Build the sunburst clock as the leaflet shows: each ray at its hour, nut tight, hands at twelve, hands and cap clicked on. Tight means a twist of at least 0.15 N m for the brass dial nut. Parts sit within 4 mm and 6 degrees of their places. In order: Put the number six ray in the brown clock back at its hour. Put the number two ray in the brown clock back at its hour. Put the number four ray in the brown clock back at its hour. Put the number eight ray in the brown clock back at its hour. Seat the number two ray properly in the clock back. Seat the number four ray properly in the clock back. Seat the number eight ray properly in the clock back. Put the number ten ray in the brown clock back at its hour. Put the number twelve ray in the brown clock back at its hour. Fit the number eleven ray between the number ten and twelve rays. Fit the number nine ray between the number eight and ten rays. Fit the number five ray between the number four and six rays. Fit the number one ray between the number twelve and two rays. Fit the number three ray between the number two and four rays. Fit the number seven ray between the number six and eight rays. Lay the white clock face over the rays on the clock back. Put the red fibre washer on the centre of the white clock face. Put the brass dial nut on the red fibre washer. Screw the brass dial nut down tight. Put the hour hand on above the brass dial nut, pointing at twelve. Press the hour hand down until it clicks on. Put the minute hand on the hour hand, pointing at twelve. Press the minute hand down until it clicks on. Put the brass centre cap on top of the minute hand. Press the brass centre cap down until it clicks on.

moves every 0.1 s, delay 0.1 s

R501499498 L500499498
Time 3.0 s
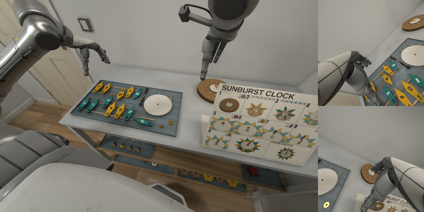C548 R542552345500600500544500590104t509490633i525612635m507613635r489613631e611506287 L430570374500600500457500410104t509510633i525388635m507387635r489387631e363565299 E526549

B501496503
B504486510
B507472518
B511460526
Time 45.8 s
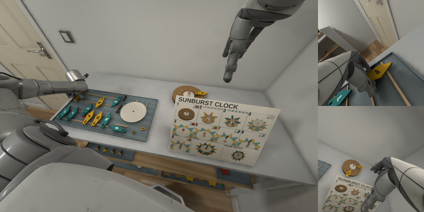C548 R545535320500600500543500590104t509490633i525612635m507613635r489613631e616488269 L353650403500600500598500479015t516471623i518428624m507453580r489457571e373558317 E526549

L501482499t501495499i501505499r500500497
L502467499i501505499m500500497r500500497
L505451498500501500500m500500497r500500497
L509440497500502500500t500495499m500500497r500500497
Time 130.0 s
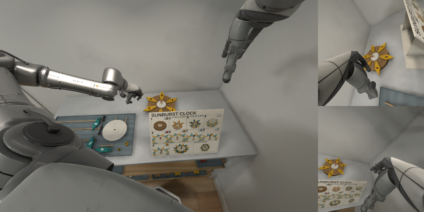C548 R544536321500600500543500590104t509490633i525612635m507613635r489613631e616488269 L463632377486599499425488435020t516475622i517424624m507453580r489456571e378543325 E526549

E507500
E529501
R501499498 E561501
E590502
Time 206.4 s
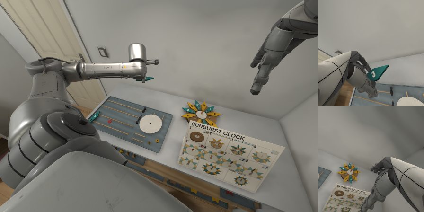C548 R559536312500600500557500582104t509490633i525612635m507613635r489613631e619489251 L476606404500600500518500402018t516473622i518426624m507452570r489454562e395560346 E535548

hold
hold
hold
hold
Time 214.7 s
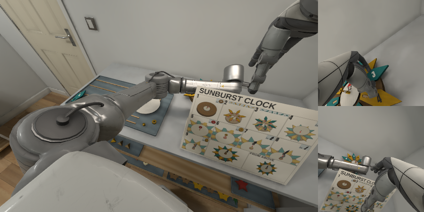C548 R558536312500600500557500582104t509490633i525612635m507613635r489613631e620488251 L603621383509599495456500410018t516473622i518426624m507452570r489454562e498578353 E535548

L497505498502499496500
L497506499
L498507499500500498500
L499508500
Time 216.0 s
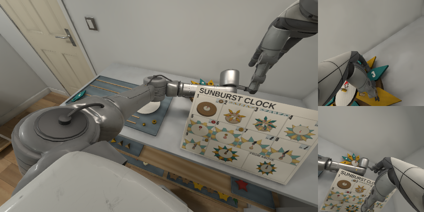C548 R558536312500600500557500582104t509490633i525612635m507613635r489613631e620488251 L603625383514599496457502410018t516473622i517425623m507452570r489454562e495582353 E535548

hold
Lt500502501i500499500
Lt499505501i500497500
hold
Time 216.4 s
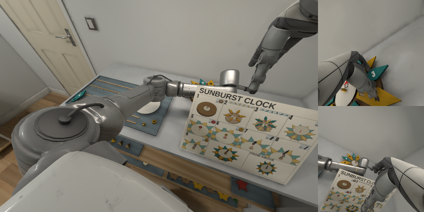C548 R558536312500600500557500582104t509490633i525612635m507613635r489613631e620488251 L603625383514599496457502410019t516473621i517423624m507452570r489454562e495582353 E535548

Lt499506501
Lt499506501
L499502498t499507501
L499501498
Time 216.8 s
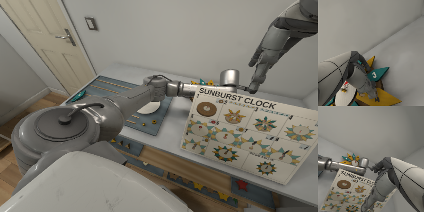C548 R558536312500600500557500582104t509490633i525612635m507613635r489613631e620488251 L603625383514599496457502410022t516474621i517421624m507452570r489454562e495582353 E535548

L499497498t499507502
L498488498t499507502
R499499499 L496477499501500500500
L489462503t500499500m500501503r500501503e494481510
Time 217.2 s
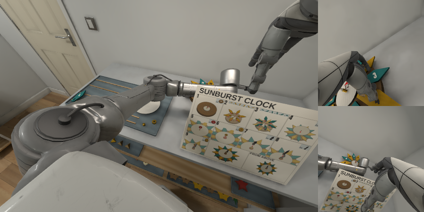C548 R558536312500600500557500582104t509490633i525612635m507613635r489613631e619488251 L602623383514599496457503410028t515480623i517421624m507452570r489454562e495581353 E535548

L480451507t501496499m500501506r500501505e486475515
L467452512500500501500m500500507r500501506e475477517
L456459517m500500506r500501505e465480518
L448468521r500502504
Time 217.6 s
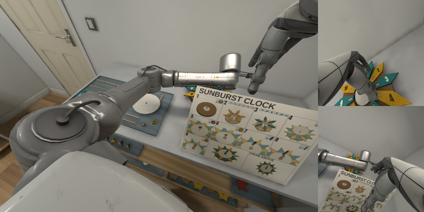C548 R558536312500600500557500582104t509490633i525612635m507613635r489613631e619488251 L594605386514599498457504410025t515478622i517421624m507453576r489455567e488573359 E535548

L444475522499500502500m500500502
L442480523500499502500
L441484523500498502500m500500501r500500501
L441487523499498502500e450489504
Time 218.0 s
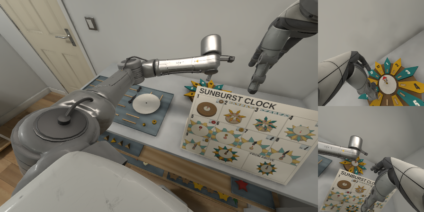C548 R558536312500600500557500582104t509490633i525612635m507613635r489613631e620488251 L571594395512599498458504409025t515478622i517421624m507453579r489457571e467568365 E535548

L441489523499497502500e450488501
L440490523500496502500e452489498
L440491522500496502500e453489495
L440493521500495502500e456489493
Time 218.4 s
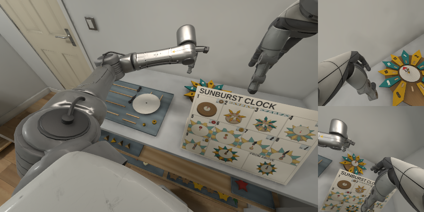C548 R558536312500600500557500582104t509490633i525612635m507613635r489613631e620488251 L545589406511599499462503408025t515478622i517421624m507453580r489457571e445563365 E535548

L440494521500493502500e458488491
L440495520500491502500
L441496518500491501500
L440497516500490501500
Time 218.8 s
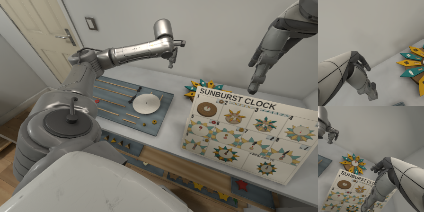C548 R558536312500600500557500582104t509490633i525612635m507613635r489613631e620488251 L519587415509600500472502404025t515478622i517421624m507453580r489457571e424558361 E535548

L438498513500488502500
L437500509500486502500
L438502505500485502500e466481480
L438503501500484502500
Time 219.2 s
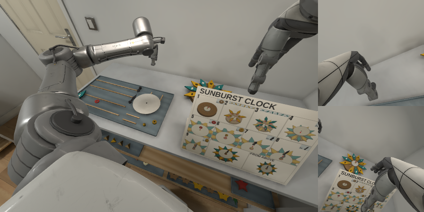C548 R558536312500600500557500582104t509490633i525612635m507613635r489613631e620489251 L491587422507600501489502401025t515478622i517421624m507453580r489457571e407552352 E535548

L437504498500484502500
L437505494499483501500
L438506491499482501500
L438506488499482502500
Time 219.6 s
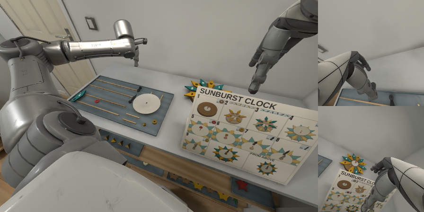C548 R558536312500600500557500582104t509490633i525612635m507613635r489613631e621489251 L464589421506600502514501401025t515478622i517421624m507453580r489457571e392540341 E535548

L439507485499482502500
L439508483500481501500
L440509481500481501500
L441509479499481501500
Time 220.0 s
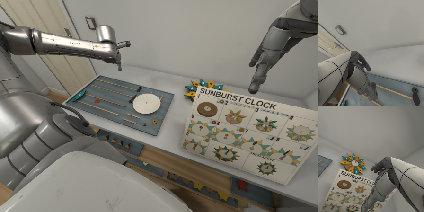C548 R558536312500600500557500582104t509490633i525612635m507613635r489613631e621489251 L437593416504600503541501409025t515478622i517421624m507453580r489457571e385520327 E535548

L441510478499480501500e505468483
L442512477499480501500
L442514477499481501500
L442516476499481501500
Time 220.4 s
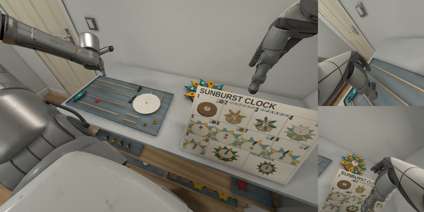C548 R558536312500600500557500582104t509490633i525612635m507613635r489613631e621489251 L411598407502600503566500425025t515478622i517421624m507453580r489457571e387503318 E535548

L444517475499481501500
L447521475499482501500
L448525476499482501500
L454531478499484501500
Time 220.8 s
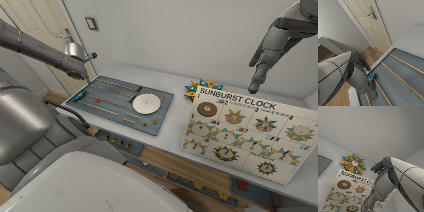C548 R558536313500600500557500582104t509490633i525612635m507613635r489613631e621489251 L386607397502600502584500446025t515478622i517421624m507453580r489457571e389498316 E535548

L463535481499487501500
L477531488499492501500
L489523494500496501500
L497512497
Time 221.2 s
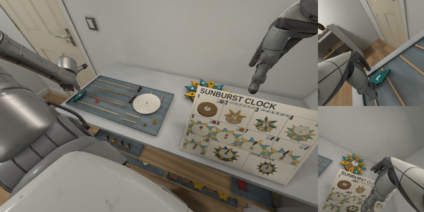C548 R558536313500600500557500582104t509490633i525612635m507613635r489613631e621489251 L370621389501600500593499463025t515477622i517421624m507453580r489457571e386505319 E535548

hold
L501498498
hold
hold
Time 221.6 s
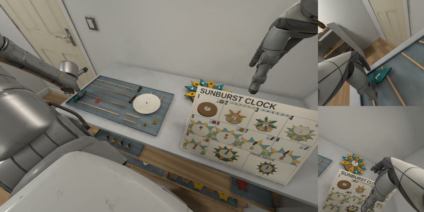C548 R559536312500600500557500582104t509490633i525612635m507613635r489613631e621489251 L369625389500600501594500465025t515477622i517421624m507453580r489457571e385507320 E535548

hold
L501499499
L502498499
hold
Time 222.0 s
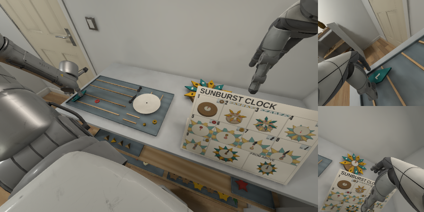C548 R558536312500600500557500582104t509490633i525612635m507613635r489613631e621489251 L369625389500600501593500465025t515477622i517421624m507453580r489457571e386508320 E535548

hold
hold
L499505499t500499500i500502499
L499512500t500496500i500505499m500500498r500500498
L499513500500501500500t500499500i500501500m499500500r499500500
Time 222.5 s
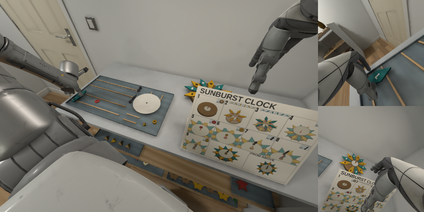C548 R558536312500600500557500582104t509490633i525612635m507613635r489613631e621489251 L369625389500600501593500464024t515477622i517421623m507453580r489457571e385508320 E535548

L500510499m500500501r500500501
L500504498500500500500r500500501
L500500498
hold
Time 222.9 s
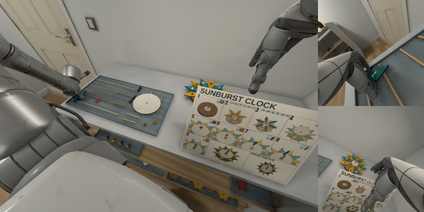C548 R558536312500600500557500582104t509490633i525612635m507613635r489613631e621489251 L369630389500600500593500464022t515476622i517422623m507453580r489457571e384512321 E535548

hold
Lt500499500i500501500
Lt501495500i500505500
hold
Lt501496500i501505500
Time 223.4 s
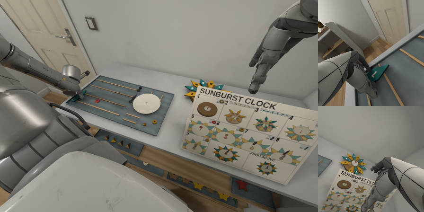C548 R558536312500600500557500582104t509490633i525612635m507613635r489613631e621489251 L369630389500600500593500464020t516475622i517424623m507453580r489457571e384512321 E535548

Lt500499500i500502499
Lt500496499i501504498m500500497r500500497
L501497499t500496499
L501489499t500495499i500505499m500500496r500500497
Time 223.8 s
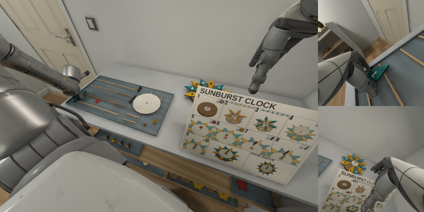C548 R558536312500600500557500582104t509490633i525612635m507613635r489613631e621489251 L369630389500600500593500464018t516473622i517426623m507453580r489457571e384512321 E535548

L505479500500502500500t500495499i500504499m500500497r500500497
L520471505500509500500t500495499m500500497r500500497
L536468511500516500500t500495499m500500497r500500497
L547473515501520500500
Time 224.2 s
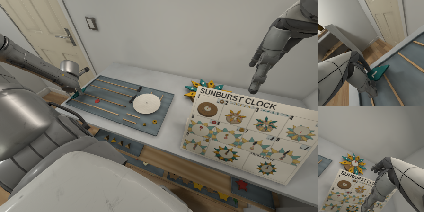C548 R559536312500600500557500582104t509490633i525612635m507613635r489613631e621489251 L373623391500600500591500458017t516473622i517427623m507453575r489457566e386506319 E535548

L554481517501524499500t500495499m500500497r500499497
L558487517501526499500
L559490516501527499500t500495499m500500497r500499498
L560491515500528499500
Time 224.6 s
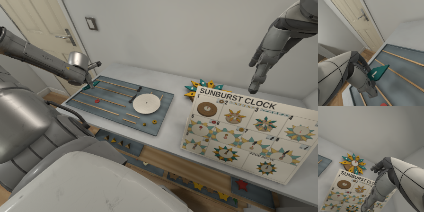C548 R558536313500600500557500582104t509490633i525612635m507613635r489613631e621489251 L395614398500600501571500430017t516473622i517427623m507453572r489456563e387503318 E535548

L560492514500529498500t500495499m500499499r500498499
L560493511501529498500
L559494509501530498500
L557495506500530498500
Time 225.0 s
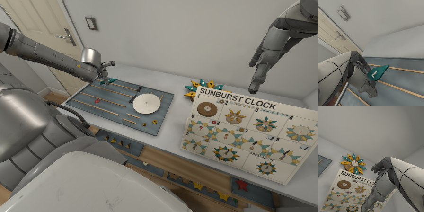C548 R558536312500600500557500582104t509490633i525612635m507613635r489613631e621489251 L421611405502600501536500407017t516473622i517426623m507452570r489454561e386509321 E535548

L556496503500530498500
L553496500501530498500
L551496498500530498500
L549497495500530498500
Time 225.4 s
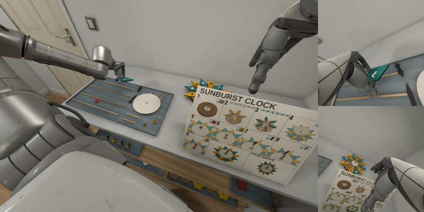C548 R558536312500600500557500582104t509490633i525612635m507613635r489613631e621489251 L446609407503600499491500400017t516473622i517426623m507452570r489454561e384518325 E535548

L548498493500530498500
L547499491500530498500
L547499489500530498500
L546499488499530499500
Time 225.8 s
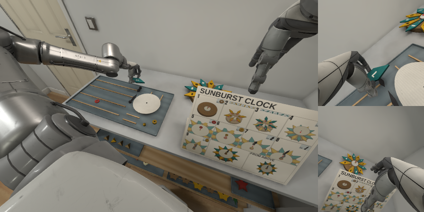C548 R558536312500600500557500582104t509490633i525612635m507613635r489613631e621489251 L467609405504600497448500415017t516473622i517426623m507452570r489454561e385529331 E535548

L546499487499530499500
L547499486499530499500
L546499486499530499500
L547500485499530499500
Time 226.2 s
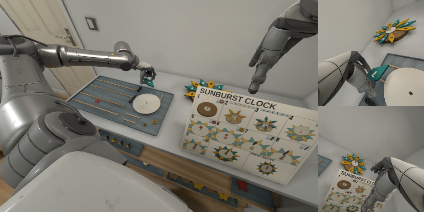C548 R558536312500600500557500582104t509490633i525612635m507613635r489613631e621489251 L487609400503600494416500446017t516473622i517426623m507452570r489454561e392541341 E535548

L548500485500530500500
L548500485500530500500
L549501485499530500500
L550502485499530500500
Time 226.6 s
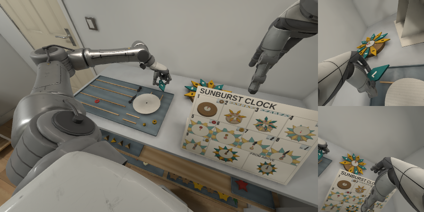C548 R558536312500600500557500582104t509490633i525612635m507613635r489613631e620488251 L507609394500600493401500489017t516472622i517426623m507452570r489454561e407553352 E535548

L551502485499530500500e560519524
L552502485499529500500
L552503485500529500500
L553505485500530500500
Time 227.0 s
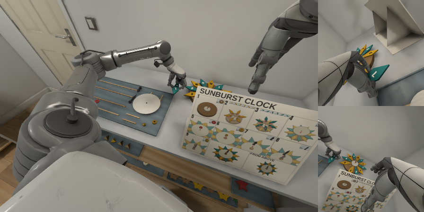C548 R558536312500600500557500582104t509490633i525612635m507613635r489613631e620488251 L530611387497600491406500534017t516472622i517426623m507452570r489454561e431562362 E535548

L553507486500529500500
L551510486500527501500
L545513487500525501500
L531514490501517500500
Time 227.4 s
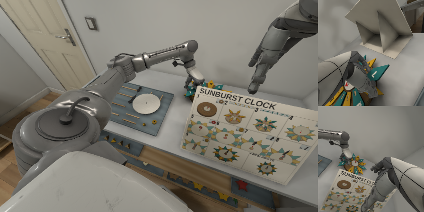C548 R558536312500600500557500582104t509490633i525612635m507613635r489613631e620488251 L552615382493599492430501571017t516472622i517426623m507452570r489454561e464566365 E535548

L517513494501509500500
L506507497501504500500
L501502499
hold
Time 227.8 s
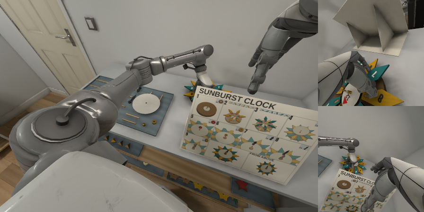C548 R558536312500600500557500582104t509490633i525612635m507613635r489613631e619488251 L561620379491599494444501583017t516472622i517426623m507452570r489454561e479568363 E535548

hold
hold
hold
L499499498
hold
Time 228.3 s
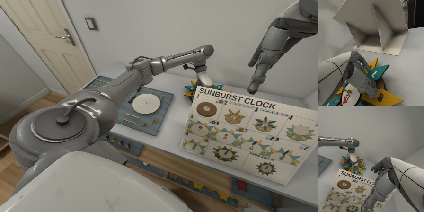C548 R558536312500600500557500582104t509490633i525612635m507613635r489613631e620488251 L561620380491599494444500583017t516472622i517426623m507452570r489454561e479568363 E535548

hold
hold
L499502499501499501500
L500505499501498502500
L500507499
